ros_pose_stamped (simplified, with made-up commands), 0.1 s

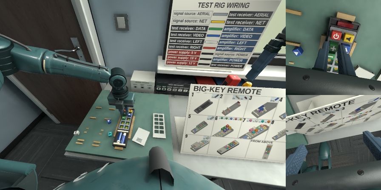R 379 -307 346, 1 1 -100, 0 -100 -1, 110. L 424 141 69, 0 0 -100, -1 -100 0, 18. Base. Camera 112 10 496, 72 9 -68, 12 -99 0
right_pose: {position: {x: 0.3788, y: -0.3072, z: 0.3461}, orientation: {x: -1.000, y: 0.000, z: -0.003, w: 0.004}}
right_gripper: {position: 0.1100}
left_pose: {position: {x: 0.4235, y: 0.1409, z: 0.0690}, orientation: {x: 1.000, y: -0.003, z: 0.000, w: 0.001}}
left_gripper: {position: 0.0177}
base: {forward: 0.0000, left: 0.0000, turn_left: 0.000}

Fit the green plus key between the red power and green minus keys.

left_pose: {position: {x: 0.4235, y: 0.1410, z: 0.0691}, orientation: {x: 1.000, y: -0.003, z: 0.001, w: 0.001}}
left_gripper: {position: 0.0321}
